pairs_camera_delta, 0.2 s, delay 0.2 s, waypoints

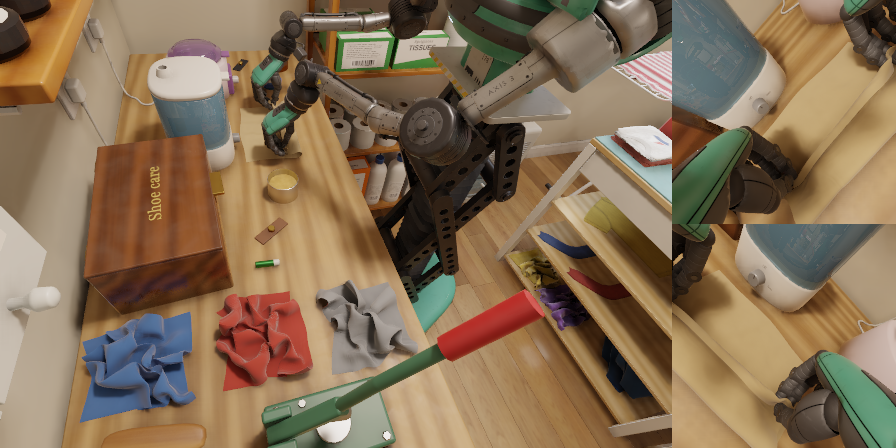R -194 -364 1020, 6 56 83, -90 39 -20, 0, tips 15 44 121, 20 57 125, 4 54 124, -13 51 122, -28 53 109. L -140 -209 903, 8 62 78, 100 -6 -5, 0, tips 17 -50 121, 23 -55 125, 4 -54 125, -13 -49 122, -28 -51 109. Base. Camera 614, 10 -62 -78

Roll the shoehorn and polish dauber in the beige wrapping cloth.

R: position x=-6 y=+5 z=+5 rotation rx=+0.0 ry=-0.1 rz=+0.1 thumb thumb_x=+3 thumb_y=+19 thumb_z=-9 index index_x=-1 index_y=-14 index_z=-6 middle middle_x=+0 middle_y=-6 middle_z=-3 ring ring_x=+0 ring_y=+1 ring_z=+0 little little_x=+0 little_y=+0 little_z=+0 | L: position x=-6 y=+6 z=+5 rotation rx=-0.1 ry=-0.2 rz=+0.2 thumb thumb_x=+2 thumb_y=-16 thumb_z=-8 index index_x=-3 index_y=+15 index_z=-6 middle middle_x=+1 middle_y=+7 middle_z=-3 ring ring_x=+0 ring_y=-1 ring_z=+0 | base forward=+0 left=+0 turn_left=+0.0
